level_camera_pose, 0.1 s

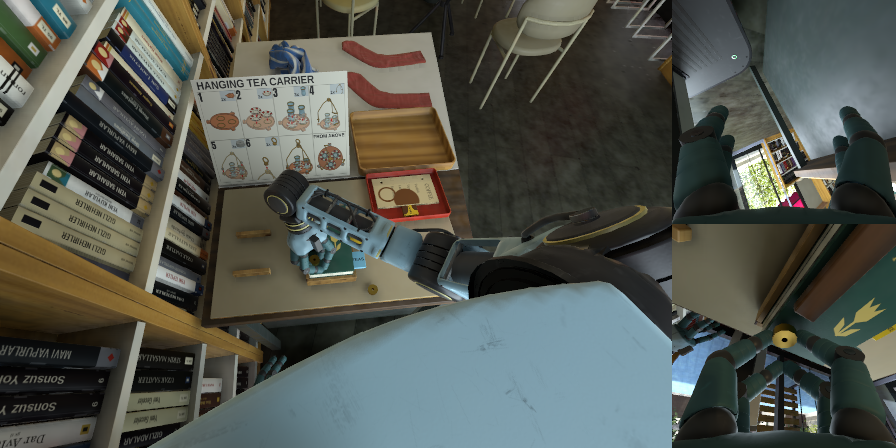R -43 651 262, 22 94 -26, 77 0 64, 19, tips 19 -17 131, 19 18 131, -19 4 127, -19 -7 127. L -137 880 11, 52 66 54, -30 -46 84, 112, tips 19 66 131, 19 -66 131, -19 -66 131, -19 66 131. Base. Head -27 60. Camera 1530, 0 87 50, 100 0 0
R489663315522594474577500564019t500500500i500500500m500500500r500500500 L466720253552566554470454584112t500500500i500500500m500500500r500500500 B500500500 E500500

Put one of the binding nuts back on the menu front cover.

R488663315509594467597500526004t500514495i499475489m500490494r500510495 E500499
